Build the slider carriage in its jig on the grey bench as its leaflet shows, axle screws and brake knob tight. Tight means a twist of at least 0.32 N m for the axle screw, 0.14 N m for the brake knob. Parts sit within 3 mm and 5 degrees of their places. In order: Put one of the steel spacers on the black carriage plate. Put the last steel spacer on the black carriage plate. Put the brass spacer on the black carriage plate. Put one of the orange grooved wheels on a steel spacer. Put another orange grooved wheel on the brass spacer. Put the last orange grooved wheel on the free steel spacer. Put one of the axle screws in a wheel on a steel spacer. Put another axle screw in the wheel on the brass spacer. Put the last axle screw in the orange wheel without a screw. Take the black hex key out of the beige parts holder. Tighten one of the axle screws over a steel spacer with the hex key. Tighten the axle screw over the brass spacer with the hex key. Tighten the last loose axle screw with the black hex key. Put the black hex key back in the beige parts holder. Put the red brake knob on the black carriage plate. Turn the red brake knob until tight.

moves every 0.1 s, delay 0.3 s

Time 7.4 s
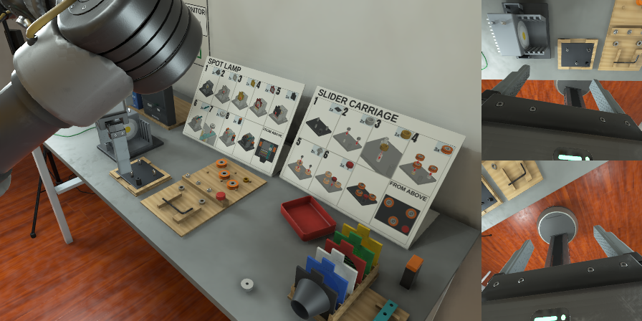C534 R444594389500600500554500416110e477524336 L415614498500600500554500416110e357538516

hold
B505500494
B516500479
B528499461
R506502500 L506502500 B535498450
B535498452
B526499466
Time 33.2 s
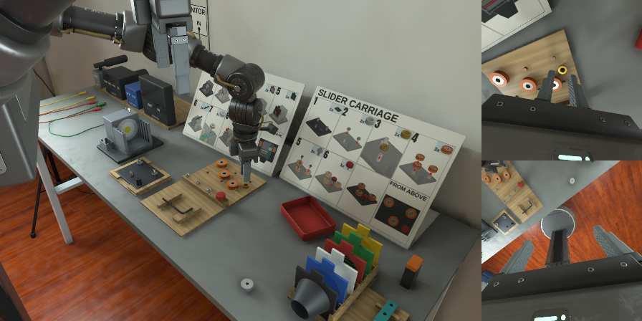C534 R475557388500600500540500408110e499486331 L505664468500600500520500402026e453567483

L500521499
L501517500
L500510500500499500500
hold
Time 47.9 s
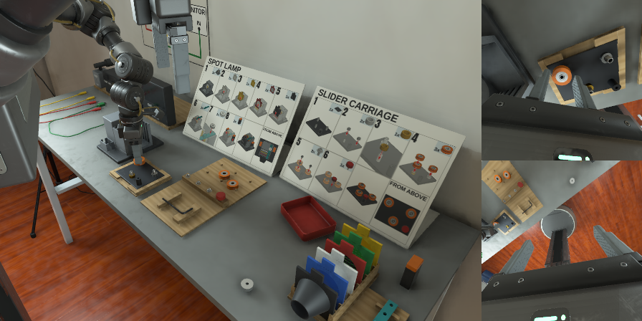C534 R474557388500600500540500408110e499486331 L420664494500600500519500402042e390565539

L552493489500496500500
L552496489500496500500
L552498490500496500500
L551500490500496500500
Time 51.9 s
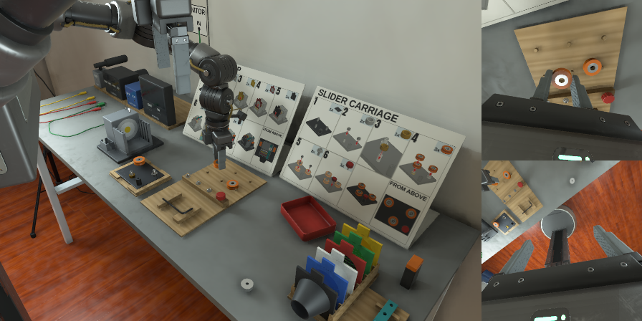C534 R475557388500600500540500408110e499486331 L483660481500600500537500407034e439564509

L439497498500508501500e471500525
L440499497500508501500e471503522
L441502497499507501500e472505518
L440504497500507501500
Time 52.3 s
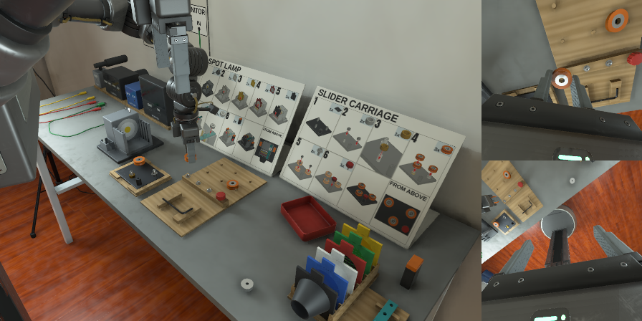C534 R475557388500600500540500408110e499486331 L460655480501600501528500404034e427561521

L442507497500507500500
L445510498500507500500
L453513498500506501500
L465515498500505501500
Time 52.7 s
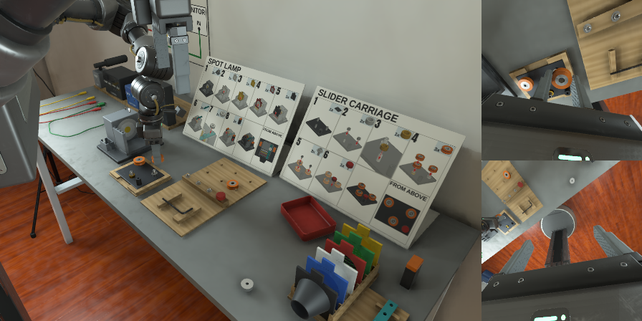C534 R475557388500600500540500408110e499486331 L436656478500600501517500402034e416563529

L479514499
L490512500500502500500
L497506500
hold
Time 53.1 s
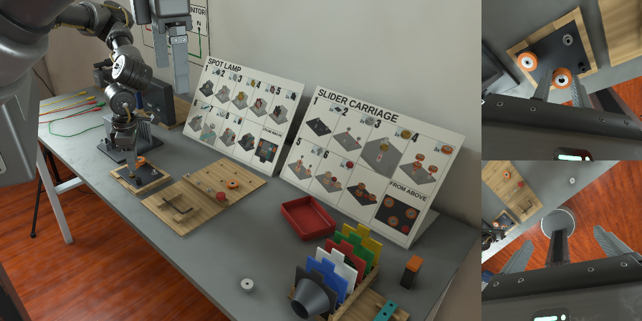C534 R474557388500600500540500408110e499486331 L418661477500600500510500400034e406569532

L500500500
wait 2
L500502500
L500504500
L500505500
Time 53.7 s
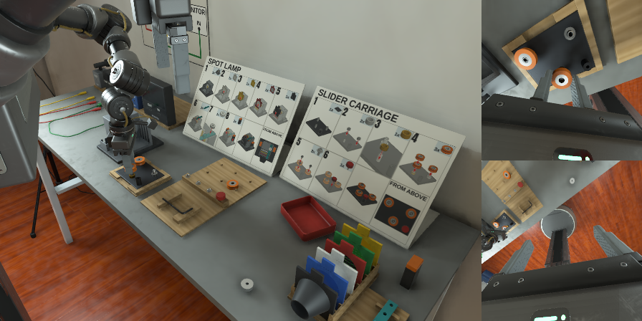C534 R475557388500600500540500408110e499486331 L417664477500600500509500400034e403572533

L500505499
L500506499
L500507500
L500506500
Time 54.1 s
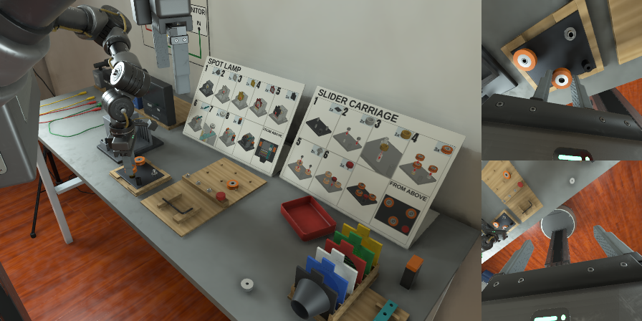C534 R475557388500600500540500408110e499486331 L417665477500600500509500400034e402572532

L500504500
L500502500
L500501500
hold
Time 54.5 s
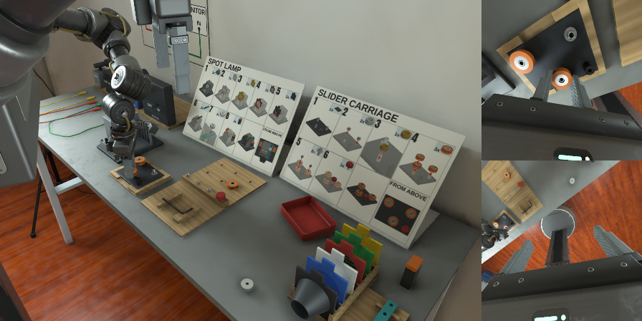C534 R475557388500600500540500408110e499486331 L417668477500600500509500400034e402574532

hold
L500500500500500500515
L500500500500500500508
hold
hold
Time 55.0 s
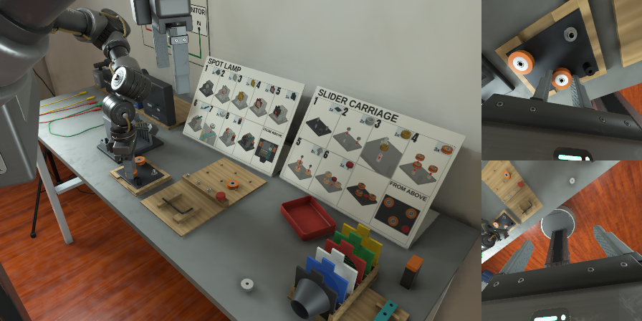C534 R475557388500600500540500408110e499486331 L417668477500600500509500400034e401575532

L500496500
L500488500e505490503
L508480499500502500500e514484500
L524474496500505500500
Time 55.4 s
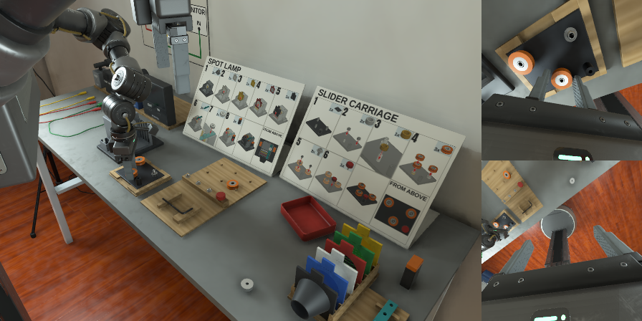C534 R475557388500600500540500408110e499486331 L417668477500600500509500400042e401575532

L540476494500508500500
L551482493500510501500
L556490493500510501500
L558494492500510500500
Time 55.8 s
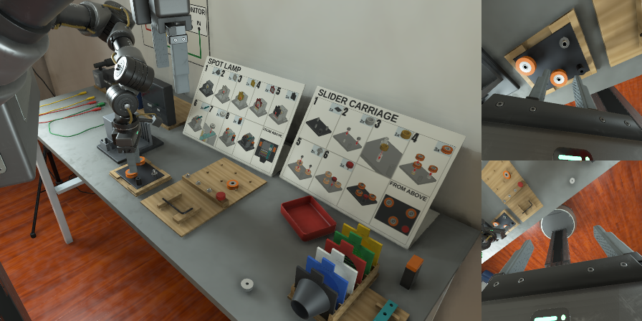C534 R474557388500600500540500408110e499486331 L423660477501600500504500400042e407569532

L558496493500510500500e533490479
L558497493500511500500e533491476
L559499492500511499500e532493474
L558502492500510499500e530497472
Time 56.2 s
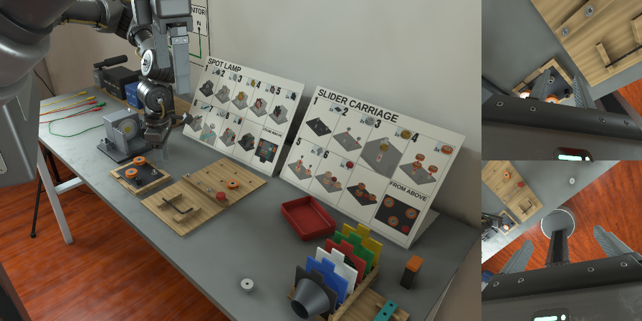C534 R475557388500600500540500408110e499486331 L446656474499600500490500401042e421564525

L558504493500510499500e530498469
L557506493500511500500e529500465
L552510493500510500500e528502462
L547513494500509499500
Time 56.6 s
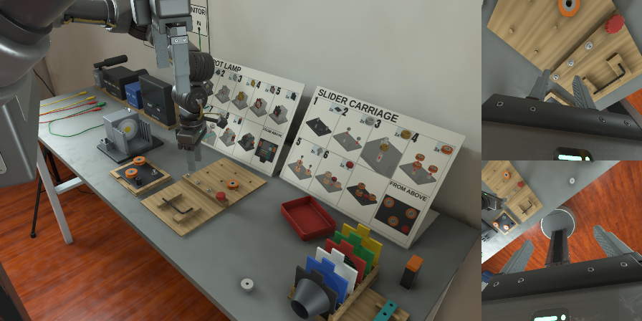C534 R475557388500600500540500408110e499486331 L471656471499600500475500403042e434561515

L535515495501507499500
L520514498501504499500
L508511499500502499500
L502505501500501499500
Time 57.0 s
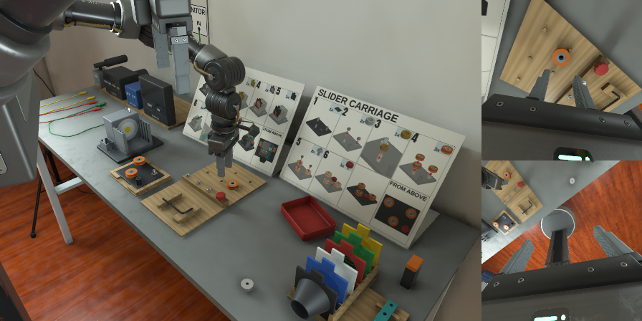C534 R475557388500600500540500408110e499486331 L492660469499600499461499408042e446562500

hold
hold
hold
L500510500
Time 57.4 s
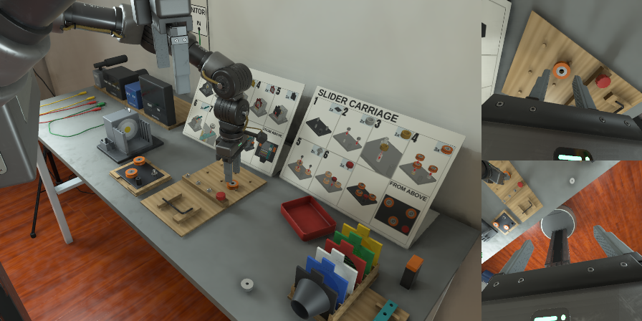C534 R475557388500600500540500408110e499486331 L495664468500600500459500409042e449564493

L500519500
L499522500
L500517500
L500511500
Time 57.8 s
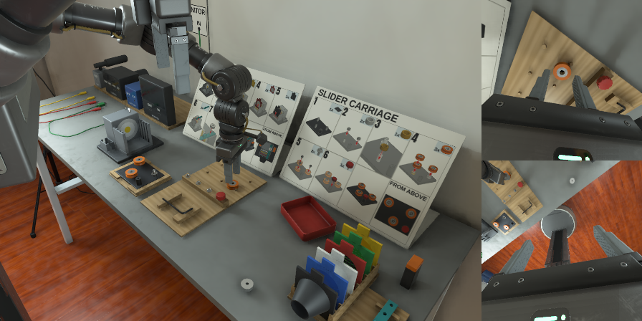C534 R475557388500600500540500408110e499486331 L495666468500600500459500409042e449565493

L500504500
hold
L499500500500500500485
hold
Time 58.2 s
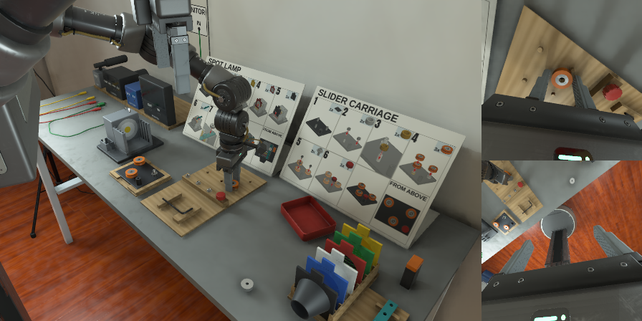C534 R475557388500600500540500408110e499486331 L495672468500600500459500409042e449570490

hold
hold
hold
hold
L500500500500500500492
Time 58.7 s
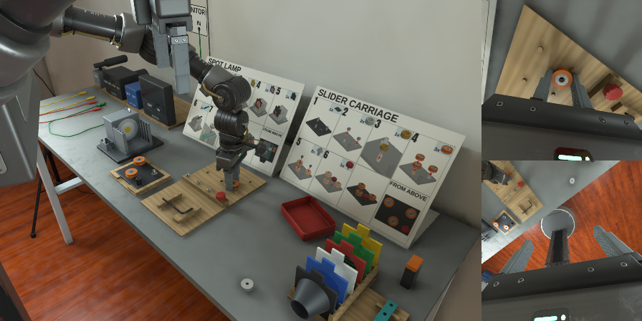C534 R475557388500600500540500408110e499486331 L495673468500600500459500409034e448570490

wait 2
L500493500
L499484500
L495471501
L488463502e496473524
L473467506
L458477508
